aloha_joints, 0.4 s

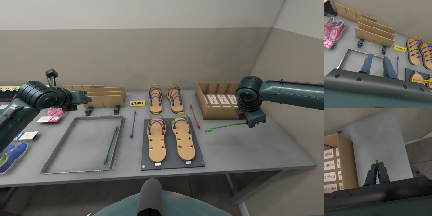R joints 98 62 -109 108 67 -95 -41, 443 -400 144, 6 -48 -88, -100 3 -8, 11. L joints 36 50 -27 113 37 -74 -140, 569 301 206, 75 -2 -66, 3 -100 7, 31. Torso joints 444. Base. Camera 113 -6 540, 75 -5 -66, -7 -100 0
[0.627, 0.879, -0.470, 1.965, 0.643, -1.297, -2.451, 0.28, 1.705, 1.086, -1.908, 1.886, 1.174, -1.665, -0.707, 0.10, 0.444, 0.000, 0.000, 0.000]

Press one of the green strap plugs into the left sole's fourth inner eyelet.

[0.629, 0.879, -0.470, 1.965, 0.644, -1.298, -2.451, 0.28, 1.700, 1.055, -1.773, 1.911, 1.327, -1.401, -0.433, 0.00, 0.443, 0.000, 0.000, 0.000]
